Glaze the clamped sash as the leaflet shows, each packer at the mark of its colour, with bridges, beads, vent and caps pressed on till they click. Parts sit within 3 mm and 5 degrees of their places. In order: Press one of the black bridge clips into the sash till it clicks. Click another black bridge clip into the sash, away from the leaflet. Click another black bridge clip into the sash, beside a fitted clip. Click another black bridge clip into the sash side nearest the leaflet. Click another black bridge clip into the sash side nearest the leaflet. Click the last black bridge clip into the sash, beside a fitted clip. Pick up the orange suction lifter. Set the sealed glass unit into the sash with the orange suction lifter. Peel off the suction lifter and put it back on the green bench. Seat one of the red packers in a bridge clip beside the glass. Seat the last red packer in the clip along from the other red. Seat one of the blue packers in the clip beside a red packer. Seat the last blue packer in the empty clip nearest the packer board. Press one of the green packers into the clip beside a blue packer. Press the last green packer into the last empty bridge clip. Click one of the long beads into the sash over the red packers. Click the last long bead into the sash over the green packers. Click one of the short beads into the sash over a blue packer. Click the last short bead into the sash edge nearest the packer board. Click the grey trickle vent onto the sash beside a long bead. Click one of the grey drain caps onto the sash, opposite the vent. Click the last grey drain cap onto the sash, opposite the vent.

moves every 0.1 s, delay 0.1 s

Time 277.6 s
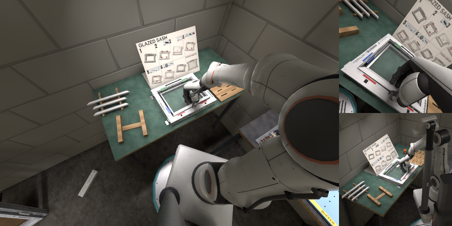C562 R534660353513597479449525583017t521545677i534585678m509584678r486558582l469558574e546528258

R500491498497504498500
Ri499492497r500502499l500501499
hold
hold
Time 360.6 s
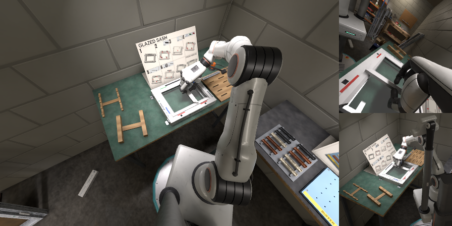C562 R528664378484598490414481453007t524545654i526583657m509564589r485561580l469559572e554557314

Rt500496500i499504500
Rt499492501i498511500m500498506r500498506l500499502
R500499499t499489500i498514499m500497510r500498505l501497508
Rm500497511r501496506l501498505
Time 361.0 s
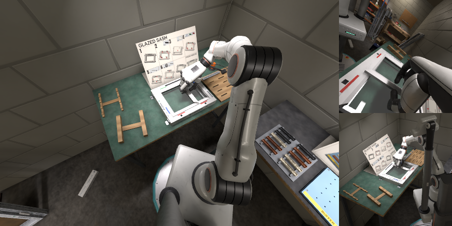C562 R528664378484598490414481453017t524538655i525591657m509563593r485559583l469558574e554557314

Rt499497500m500500509r500499507l502497505
Rt500501500m500501506r500499506l501498504
Rt500502500r500501505
R500495499r500500503l500500503
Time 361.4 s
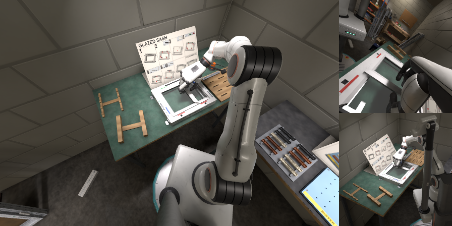C562 R528664378484598490414481453025t523533654i524599656m509562604r486557591l470555581e554557314

R500488499m500500501r500500503
R500481498502500497500l500501502
R499478498504500493500r500500501
R498477497506500489500
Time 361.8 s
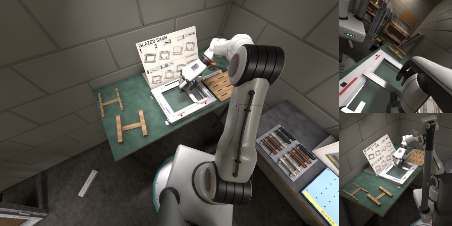C562 R528658378487599492413484453024t523534654i524599656m509562605r486557594l470555584e552552309

R498480497507500488500
R499486498505500491500
R500494499502500496500
hold
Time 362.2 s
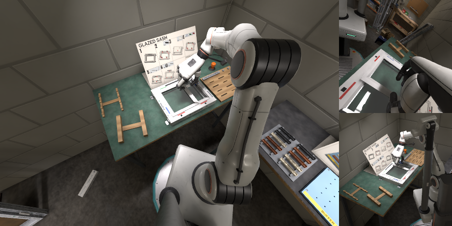C562 R528651378502600500412501452024t523534654i524599656m509562605r486557594l469555584e549546303

hold
hold
Rt500499503i499502504m500500502
Rt501491512i500513515m499502519
Rt501474521i504532521m498518548
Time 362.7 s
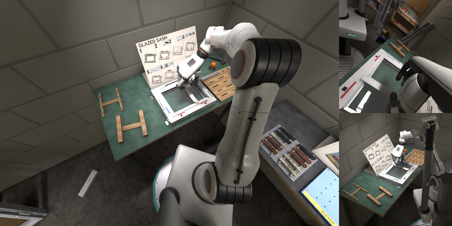C562 R528651378502600500412501452029t524532659i523603663m509562611r486557594l469555584e549546303

Rt502461518i504542515m498560565
Rt499463508i508529506m501574549
Rt497478500i507511500m502565521
Ri506505499m502533503
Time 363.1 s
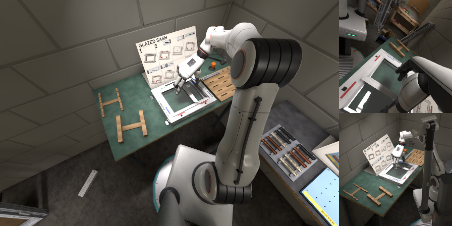C562 R528651378502600500412501452129t523489676i531644678m508635678r486557594l469555584e549546303

Rt498495499m501514500
Rm500505500
Rt500506501i500497501m500498500
R506497499499499504500t500513502i500491501m500491500
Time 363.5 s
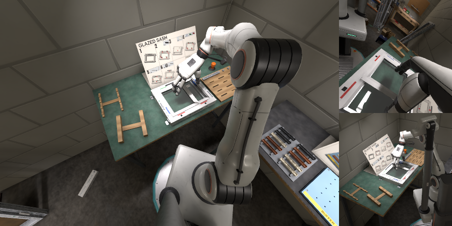C562 R528651378502600500412501452136t521486676i534648677m509648678r486557594l469555584e549546303

R512495499497499509500t500513501i500487501m500488500
R511496499497500508500t500512500i500489500m500488500
Rt500510499i500490499m500488500
Rt500511500i500490500m500488500
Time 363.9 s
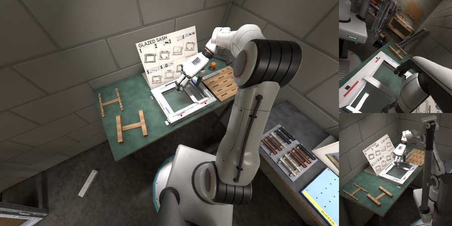C562 R531650378492600497413491452107t522503677i534632678m509633678r486557594l469555584e552549305

Rt500513500i500490500m500488500
Rt500513500i500488500m500488500
R501499499t500510500i500489500m500488500
Rt500509500i500489500m500488500
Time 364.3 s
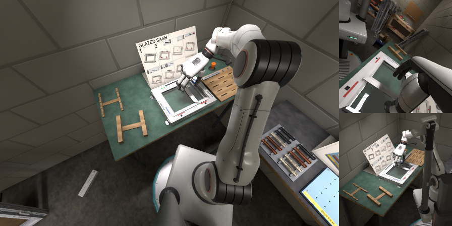C562 R531650378492600496413492451077t521518677i534617678m509617678r486557594l469555584e552549305

Rt500509500i500488500m500488500
Rt500509500i500488500m500488500
Rt500509500i500487500m500488500
R500503499t500509500i500487500m500488500
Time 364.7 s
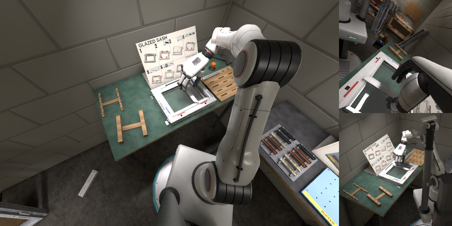C562 R531650378492600496413492451052t521529677i534602678m509601678r486557594l469555584e552549305

R500512499t500510500i500494500m500495500
R501519499t500504500
R501520499t500502499i500496499m500497499r500500499
R501516499t499500500i500498500m500499500r499500500
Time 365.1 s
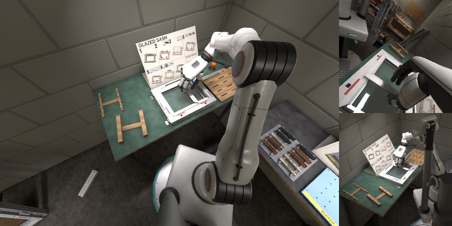C562 R531657378492600496413491451037t522536677i534595678m509595678r486557594l469555584e552551308

R500508499t500506500i500493500m500494500r499500500
Rt500510500i500489500m500490500r500500501
Rt500512500i500494500m500489500r501500500
Rt500509500i500494500m500495500
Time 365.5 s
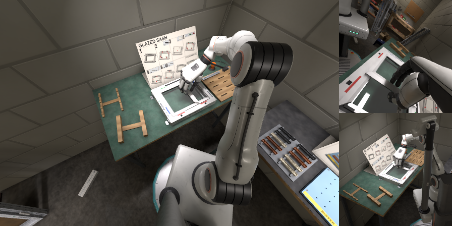C562 R531660378492600496413492452020t521544677i534586678m509586678r486557594l469556584e552552308

Rt500500499i499498500m500500499
Rt501505498i499494498m500497498r500500498l501500499
Rt501511496i498492497m500494497r500500496l501501496
Rt501515496i499492497m500494498r500500496
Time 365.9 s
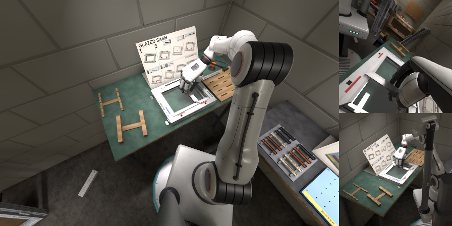C562 R531660378492600496413492452019t521544676i534584678m509585677r486557592l470556583e552551308

Rr500500496l501501496
Ri499492497m499494498r500500496l501501497
Rr500500496l501501497
R501493499r499501496l500501497
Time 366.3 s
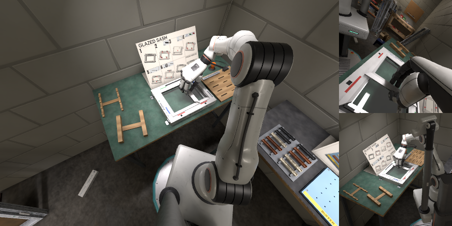C562 R531660378492600496413492452018t521545676i534584678m509585677r486557587l470557578e552551308

R502480500500500499500t502514496r499501496l500500497
R509472503502500495500i499492498r500501496l500500497
R524476512507500488500r500501496l500501497
R536487518510500482500
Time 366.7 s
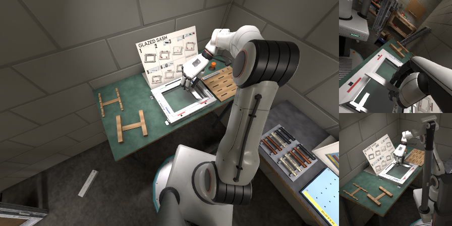C562 R537651381501600501413502451017t521546676i534584678m509585678r486558582l470558574e552548304

R539501520510500481500r499502498l500501498
R532513517509499484500
R517520509506499490500
R506520502r500502499
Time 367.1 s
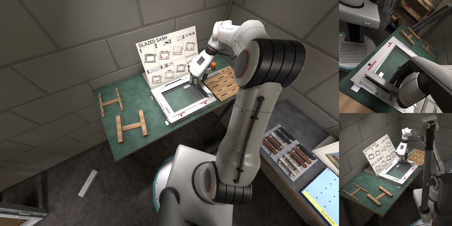C562 R551655389523596513416527452017t521546676i534584678m509585678r486560580l469559572e551547304

R501511499
hold
hold
hold
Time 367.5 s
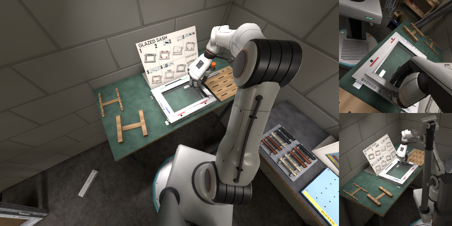C562 R551658389524596514417528452017t521546676i534584678m509585678r486561580l469559572e551548304

R501503499501502503500
R501506499502503506500
R501507498
R499506498
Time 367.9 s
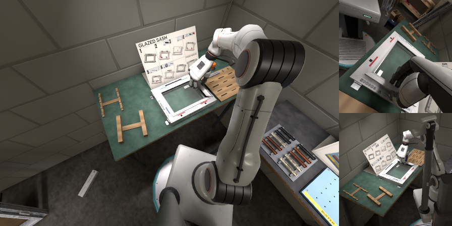C562 R551660389520597515414524455017t521546676i534584678m509585678r486561580l469559572e552548304

R498504497
R497501497501500501500
R499499497502500501500
R500499498503500501500
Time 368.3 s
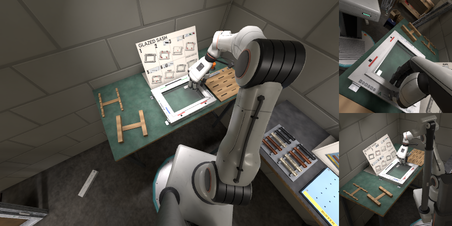C562 R550662388519597516414524455017t521546676i534584678m509585678r486561580l469559572e552547303

R500499498
R501498498501500501500
hold
R500499499t503513497m500493497
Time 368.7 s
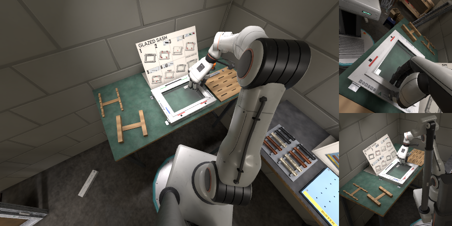C562 R550662388518597518414524456017t521546676i534584678m509585678r486561580l469559572e552546302

hold
hold
R501499499499500501500
hold
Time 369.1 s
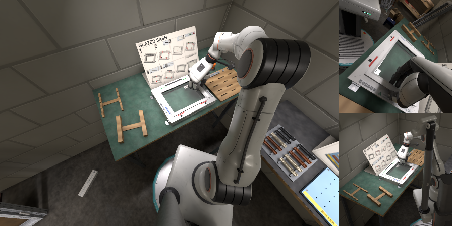C562 R550662388517597517413523456017t521545676i534584678m509584678r486561580l469559572e553547303

R501499499499500501500
R501499499t502510497i498494498m500495498
Rt501504499i499498499m500498499
Rt500499500i500501500m500501500
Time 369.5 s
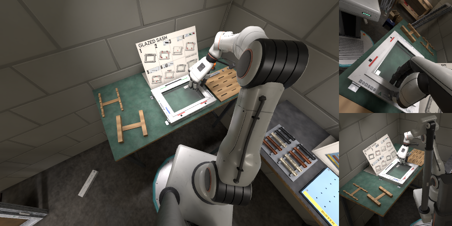C562 R550662388516597516413522455019t521544676i534584678m509585678r486561580l469559572e553547303

Rt500499500i501501500m500501500
Rt500498500i500502500m500502500
Rt500498500i500502500m500502500
Rt500495500i500507500m500506500r500499502l500499502
Rt500496500i500507500m500506500r500500505l501496504
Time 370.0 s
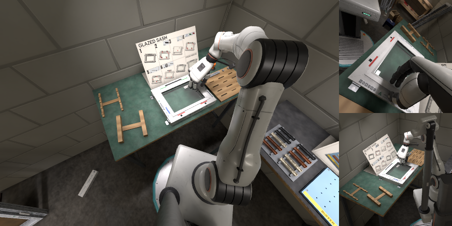C562 R550662388516597516413522456026t521541676i534588678m509589678r486561580l469559573e553547303

Rt500499500r500498505l501497507
Rr500497509l501499505
Rl501500503
R501494500498499497500r500499507l500500502
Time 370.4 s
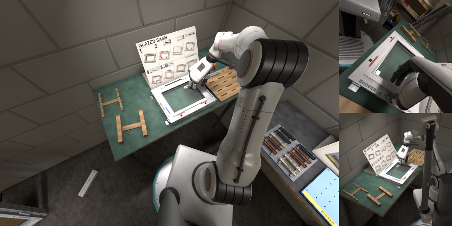C562 R550662388517597516413522456032t521540676i534593678m509593678r486557589l470556579e553547303

R501489501495498495500r500500503l500500502
R496489498496498497500r500500503l500500502
R491493494498499500500l501500502
R488496492498500501500l501500503
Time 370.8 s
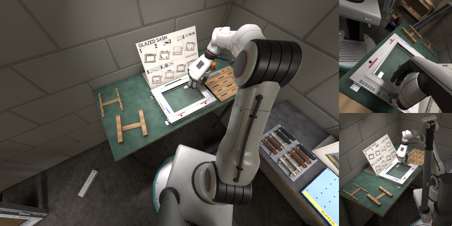C562 R548658387520597512415523452032t521540676i534593678m509593678r486557594l469556582e551548304

R489499493499500502500
R494500495l500500502
hold
hold
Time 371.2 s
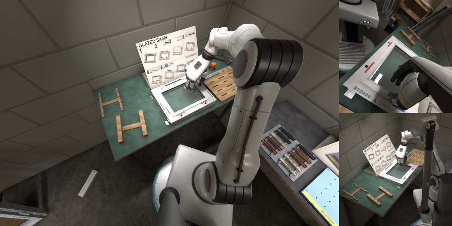C562 R545658385518598511415521452032t521540676i534593678m509593678r486557594l470556584e550547304

hold
R500505499
R500510499
R500510499
R500505500500500500500
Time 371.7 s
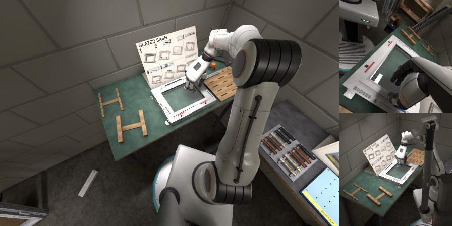C562 R545661385518598510415521452032t521540676i534594678m509593678r486557594l469556584e550548305

R501504499
R501504499
hold
Rt500499501
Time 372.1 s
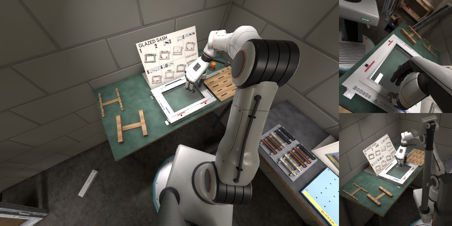C562 R545661386519598511415522452031t522540676i534594678m509593678r486557594l469556584e550548305

R501503499t500496501i500502500m500503500
R501496499
R501488499t500495501
R501482499t500492500i499506500m500506500
R500483498t500492500i499509500m500508500
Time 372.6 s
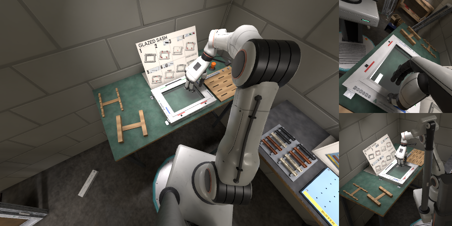C562 R545658386519598511415521452038t521536677i534596678m509596678r486557594l469556584e550547303

R500490499t500494499i500507500
hold
hold
hold
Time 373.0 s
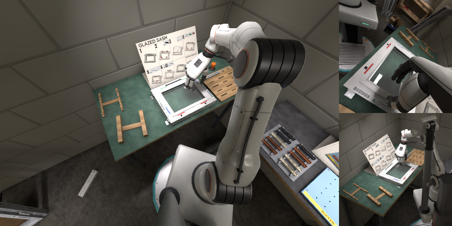C562 R545655386518598510415521452053t521529676i534603678m509604678r486557594l469556584e550547303

Ri500501500
Rt500495501i499507501m499494497
Rt500482503i496521503m498476482
Rt500472502i493530501m498460454
Rt500463498i491531498m500468441
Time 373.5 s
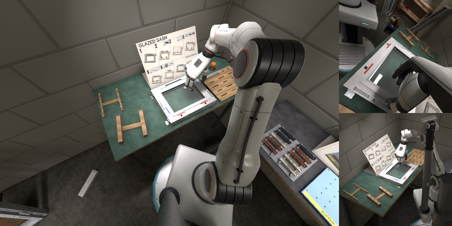C562 R545655386518598510415521452067t521512679i530625681m507577656r486557594l469556584e550547303

Rt500473496i491524495m501485451
Rm501496479
Rm501499491
Rm501500496
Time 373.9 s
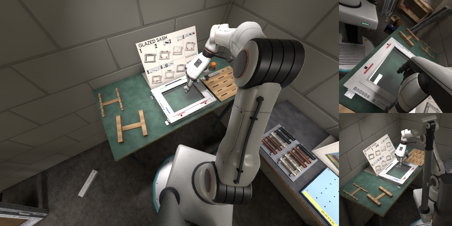C562 R545655386518598510415521452098t521485675i521648676m508561609r486557594l469556584e550547303

Rt500499500
R502499501500502501500t500508501i500497501
R509499508499511502500t500510502i500492502
R517499517499521503500t500511501i500489502
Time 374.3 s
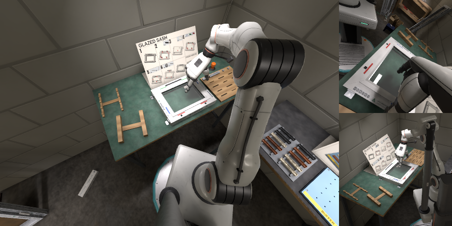C562 R546655387518598508411520458090t521492677i521645677m509562606r486557594l470556584e552548304

R525500525499529504500t500511500i500489501
R528499529499534505500t500510500i500489500
R531499530500537505500t500511500i500490500
R531499530502537505500t500512500i500490500
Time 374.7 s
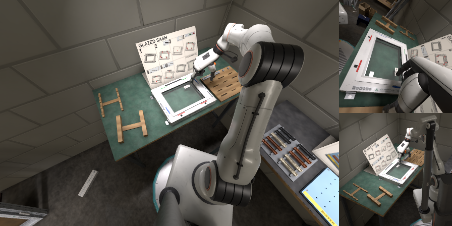C562 R557655399513599497401513505069t521504677i521629678m509562606r486557594l470556584e560553308

R531499530503537505500t500511500i500490500
R530499530504537504500t500510500i500490500
R530499530505537504500t500509498i500490499
R530501529506536503500t500509493i500489492
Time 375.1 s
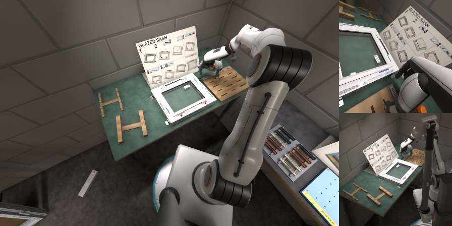C562 R570655412504600494419507558049t521518676i521616678m509562606r486557594l470556584e566554308

R529507527506535502500t501510486i501488485
R524513523506530502500t501508485i502488480
R515521514505518501500t500503492i502490486
R507524505503508499500t501505491i502490494
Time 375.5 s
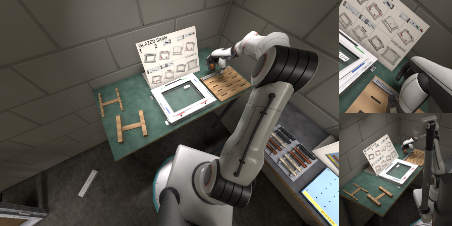C562 R579661423499600498449501586030t522529661i523599658m509562606r486557594l470556584e568555308

R501516500t502510494i501498499
R499504499502500499500t501508496i500499500
Rt500504499i501495498m500500498r500500498l501500499
Rt500496499i500497500m499500500r499500500l501500500
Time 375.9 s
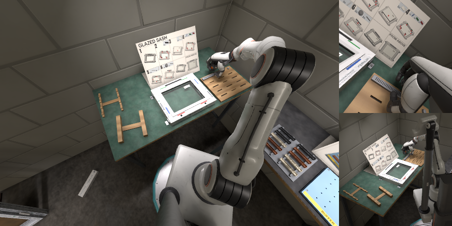C562 R580665423500600500451500587019t523538656i524595656m509562605r486557594l470556584e568556309

Rt500499499
R501503499t501504499i500500501m500500501r500500501l500500501
R501511498t500506499i500496499m500500497r500500498l500500498
R500518498t500502500i500499500m500501500r501500500l500500501
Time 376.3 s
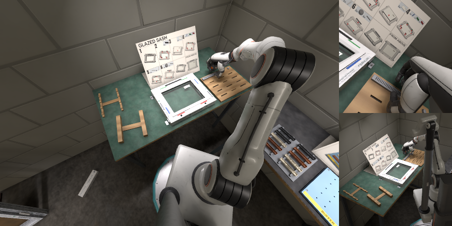C562 R580668423500600500451500587016t524539654i525592656m509561605r486557594l470556584e568556309

R500519498i500499500m500500501l500500501
R500515498t500502499i500498499m500501500r500500499l501500500
Rt500503500i500496500m500500501r499500500l501500500
Rt501508500i501491501
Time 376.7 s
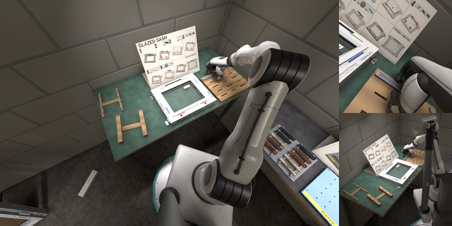C562 R580674422500600500451500587013t524541654i525590656m509562604r486557593l470556584e569559311

R500500499t501504501i500501501r500500501
Rt500503499i500498499m500500499r500500499l500500499
Rt500504498i500497498m500500496r500500496l500500496
Rt501506498i501494498l501500496
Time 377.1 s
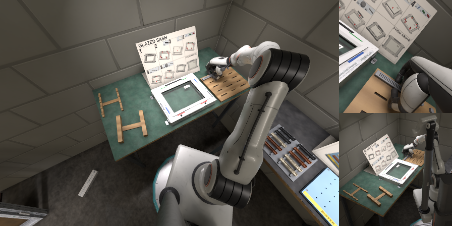C562 R580674422500600500451500587006t524546654i525586655m509562604r486557592l470556583e569559311

Rm500500495r500500496l501501496
Rt501505498i501494498m500500495r500500496l501501496
Rr500501496
Rt500505498m500500496r500501496l501501497
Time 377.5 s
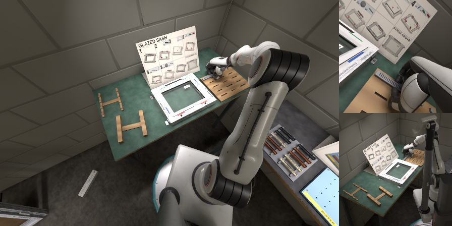C562 R580674422500600500451500587003t525548653i526585655m509562597r486557586l470557578e569559311

Rm500500496r500501496l500501497
Ri501494498m500500496r500501496l500501497
Rm500500496r500501497l500501497
R500495499
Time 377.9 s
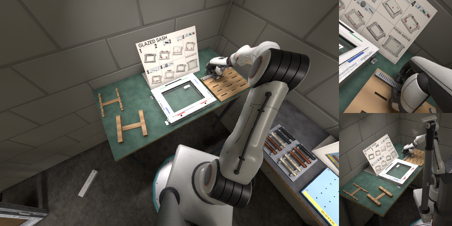C562 R580674422500600500451500587003t525548653i526585655m509562593r486558582l470558574e569559311

R500484498t501506498m500501497r499502498l500501498
R500470498
R500457499i501493498m500502498l500501499
R493454497r500502499
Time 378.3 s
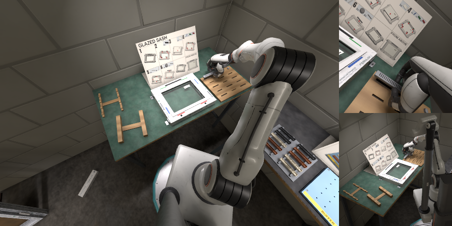C562 R580663422500600500451500587004t525548654i526584656m509563590r486560580l469559573e568554307

R475463491
R458476486
R447488483
R443496482
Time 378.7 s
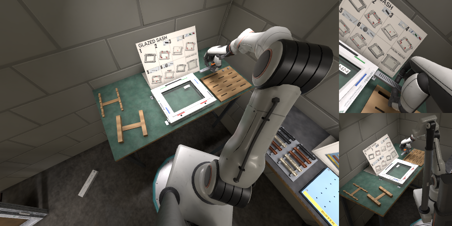C562 R564651418500600500451500587004t525548654i525584656m509564589r486561580l469560572e559545299

R442499481
R443499481
R441499481
R441499481
